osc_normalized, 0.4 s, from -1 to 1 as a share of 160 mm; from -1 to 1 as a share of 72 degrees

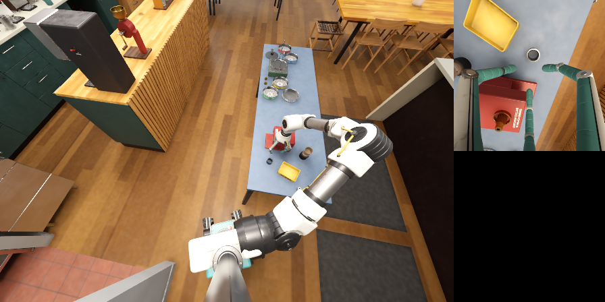R 477 -450 153, 0 0 -100, 66 75 0, 61, tips 0 -37 199, 32 18 199, -32 19 199. Base. Camera 58 -23 1086, 46 -10 -88, -21 -98 0

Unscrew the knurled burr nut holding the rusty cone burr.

[0.359, -0.309, 0.182, 0.001, 0.003, -0.213, 0.30, 0.000, 0.000, 0.000, 0.000, 0.000, 0.000, 0.000, 0.000, 0.000, 0.000, 0.000, 0.000]
